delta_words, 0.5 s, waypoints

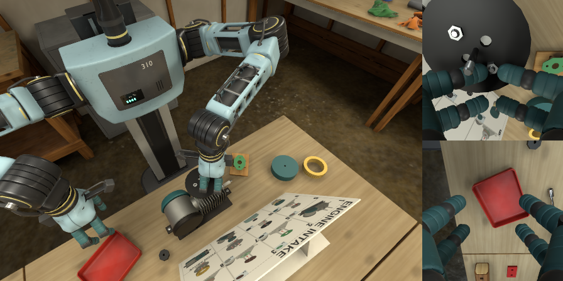R -309 507 151, 1 100 0, 55 0 -84, 54, tips 18 -35 131, 19 35 131, -19 34 131, -19 -35 131. L -28 545 277, -1 100 0, 16 0 99, 7, tips 19 12 109, 19 -12 109, -19 -11 109, -19 11 109. Base. Camera 723, -5 79 61, 100 7 0

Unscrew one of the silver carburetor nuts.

R right 0 open 1t500500500i500500500m500500500r500500500 L left 2 down 1 near 6 cw 21t500500500i500501500m500500500r500499500 B500500500
